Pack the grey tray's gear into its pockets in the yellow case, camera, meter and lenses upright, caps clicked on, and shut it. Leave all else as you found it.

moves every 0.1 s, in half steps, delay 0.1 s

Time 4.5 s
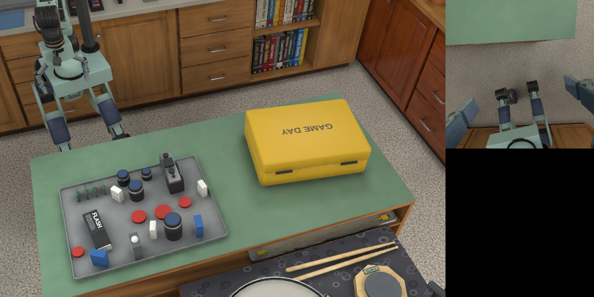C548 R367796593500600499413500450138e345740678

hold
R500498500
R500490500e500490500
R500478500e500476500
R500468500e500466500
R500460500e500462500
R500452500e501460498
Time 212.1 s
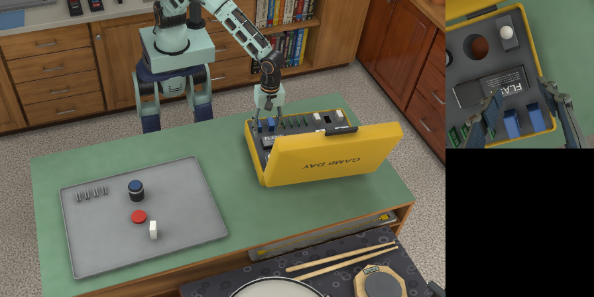C548 R541823562502599488401500485063e479711618

R411506439499504502500
R411508439e452504481
R414506441498502499500
R411506439498502499500
R412508441497502500500
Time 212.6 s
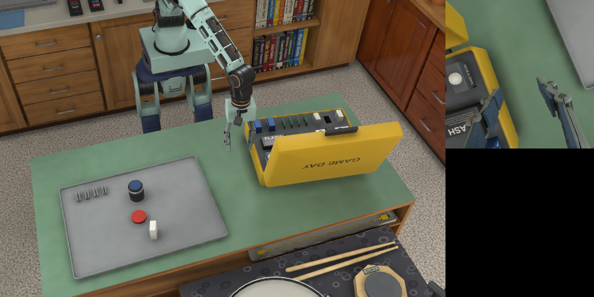C548 R516824545502599487401501488063e466712613

R412508441
R413508440
R413506440497502500500
R411508439
R413506440497502500500e455526476
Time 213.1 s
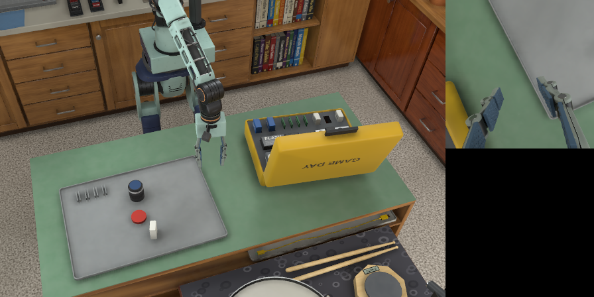C548 R494826530502599486401500489063e457715609

R411508439
R414508441498502499500
R412508441497504500500
R410506440
R413506440497502500500
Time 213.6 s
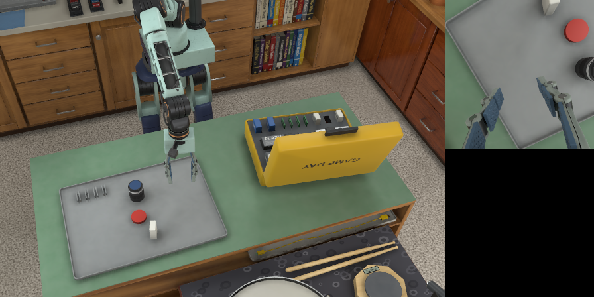C548 R466828512501599484400500491063e444726601

R413508440
R413508440497502500500
R416508439
R418518443497502500500
R430538450
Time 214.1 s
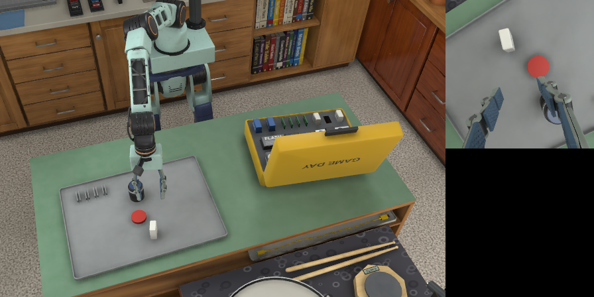C548 R442831496502599483400501493063e436743593

R451548466497502500500
R478548483
R495532494
hold
hold
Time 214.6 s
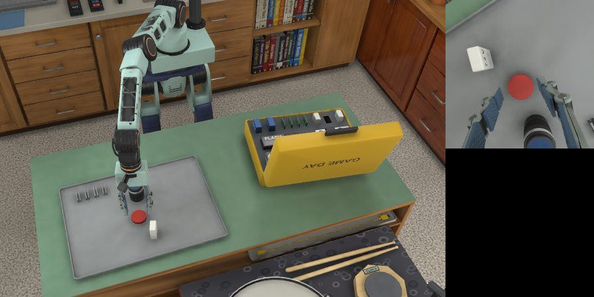C548 R435841491502598482400500494063e436755590

hold
hold
R500514500
R502528501497500500500
R502536501
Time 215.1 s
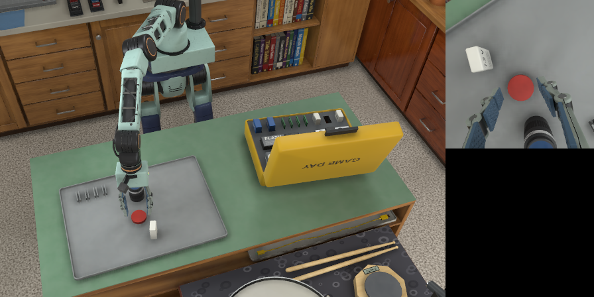C548 R436844491501598481400500494063e435755590

R500530500
R500518500
R500506500
hold
R500500500500500500478
hold
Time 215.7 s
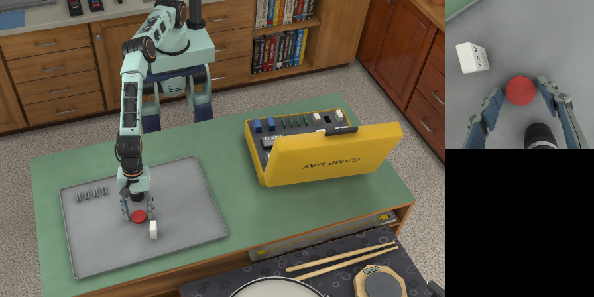C548 R435848491501598481400500494063e435757590

hold
hold
hold
hold
hold
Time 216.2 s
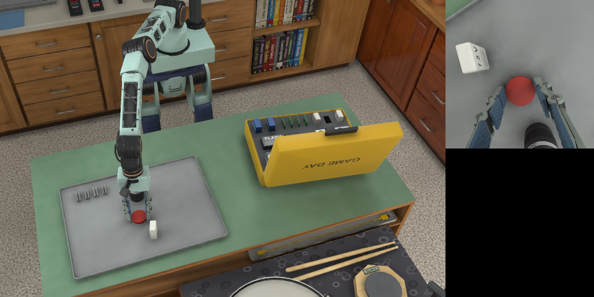C548 R436848491501598481400500494049e435757590

hold
R500482500
R499462502
R498434506500502500500
R496418515500506500500e490442517
R492420541503514500500e480414537
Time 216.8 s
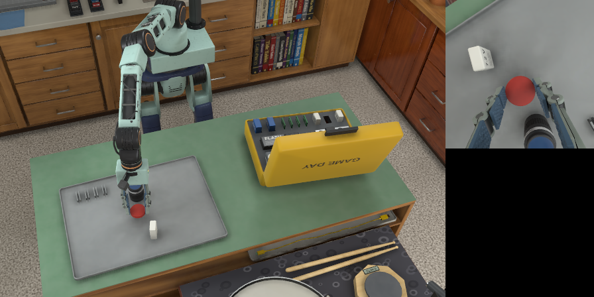C548 R435837492501598480400500495049e435751591

R486432569501522498500e475390554
R484450585500526500500e481390563
R485468586500526500500
R490498560503520500500
R494520531504510498500
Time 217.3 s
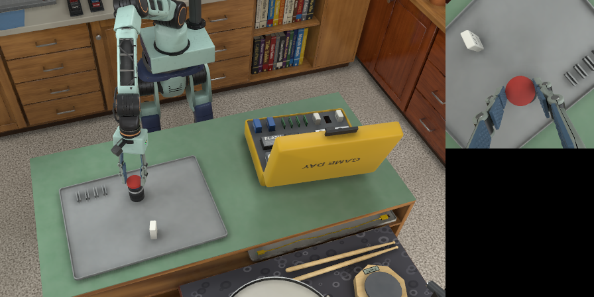C548 R432823511497598479401500516049e430724606

R498520509503504500500
R499508502
hold
hold
hold
hold
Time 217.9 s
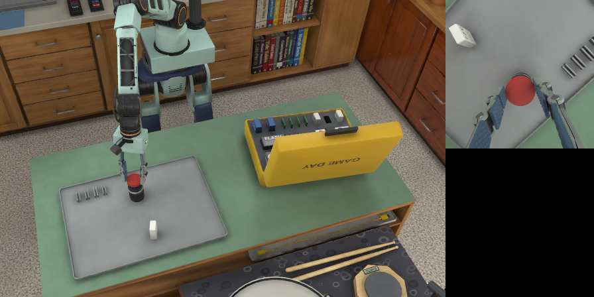C548 R432827514496598481402500519049e430722607

R500510500
R500520500501498498500
R500524500
R500522500
R500522500
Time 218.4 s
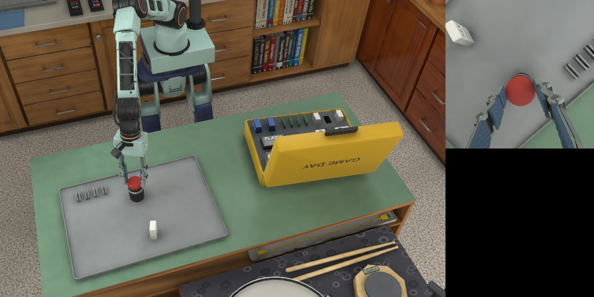C548 R432831514497598482402501518049e430725605

R500520500
R500522500
R500524500
R500516500
R500508500
